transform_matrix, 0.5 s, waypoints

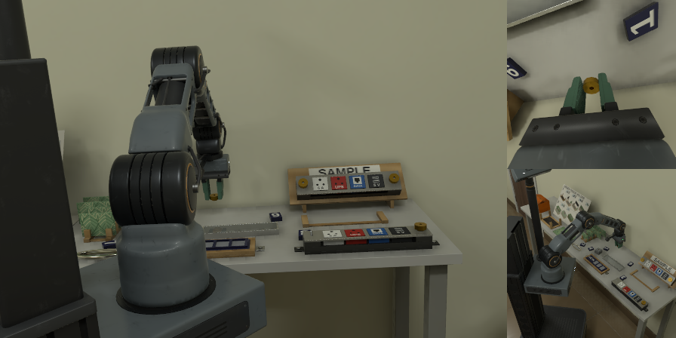R 478 402 74, 5 3 -100, -69 73 -1, 24. Base. Camera -324 -649 458, 65 72 -24, 73 -68 -6
matrix: -0.725 -0.687 0.046 0.478 -0.687 0.726 0.028 0.402 -0.053 -0.012 -0.999 0.074; gripper: 0.024
base: 0.000 0.000 0.000

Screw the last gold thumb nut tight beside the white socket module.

matrix: -0.089 -0.944 0.318 0.482 -0.965 0.161 0.208 0.303 -0.248 -0.289 -0.925 0.111; gripper: 0.000
